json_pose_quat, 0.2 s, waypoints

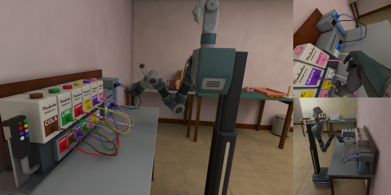R 513 -116 1071, 85 24 -47, 8 -94 -33, 38, tips 16 10 113, 15 83 114, 7 44 74, -10 40 66, -21 39 59. Base. Camera 266 897 1290, 10 -97 -23, -99 -11 3
{"arm": {"position": [0.513, -0.116, 1.071], "rotation": [0.166, -0.856, 0.046, -0.488], "gripper": 0.038, "thumb": [0.016, 0.010, 0.113], "index": [0.015, 0.083, 0.114], "middle": [0.007, 0.044, 0.074], "ring": [-0.010, 0.040, 0.066], "little": [-0.021, 0.039, 0.059]}, "base": [0.000, 0.000, 0.000]}

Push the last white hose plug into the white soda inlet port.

{"done": true}
